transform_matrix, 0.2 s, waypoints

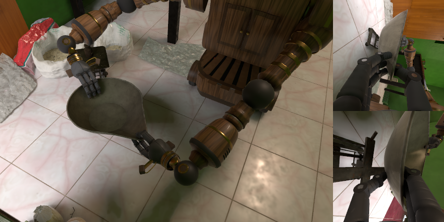R 479 -502 201, 34 73 -60, 24 55 80, 0, tips 0 -10 144, 23 5 146, 0 5 146, -23 8 146. L 591 -200 229, -32 -92 -23, -7 -21 97, 0, tips 0 6 144, 23 -2 144, 0 -10 146, -23 -6 146. Camera 986 84 967, -58 -26 -77, -46 89 4
right matrix: -0.909 0.242 0.339 0.479 0.416 0.548 0.726 -0.502 -0.010 0.801 -0.599 0.201; gripper: 0.000; thumb: 0.000 -0.010 0.144; index: 0.023 0.005 0.146; middle: 0.000 0.005 0.146; ring: -0.023 0.008 0.146
left matrix: 0.946 -0.073 -0.316 0.591 -0.324 -0.214 -0.921 -0.200 0.000 0.974 -0.226 0.229; gripper: 0.000; thumb: 0.000 0.006 0.144; index: 0.023 -0.002 0.144; middle: 0.000 -0.010 0.146; ring: -0.023 -0.006 0.146

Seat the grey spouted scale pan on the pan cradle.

right matrix: -0.913 0.243 0.327 0.478 0.408 0.550 0.729 -0.503 -0.003 0.799 -0.602 0.199; thumb: 0.000 0.017 0.127; index: 0.023 -0.010 0.138; middle: 0.000 -0.014 0.137; ring: -0.023 -0.009 0.138
left matrix: 0.948 -0.061 -0.312 0.592 -0.317 -0.208 -0.925 -0.200 -0.009 0.976 -0.217 0.228; thumb: 0.000 0.008 0.144; index: 0.023 -0.003 0.144; middle: 0.000 -0.011 0.146; ring: -0.023 -0.007 0.146
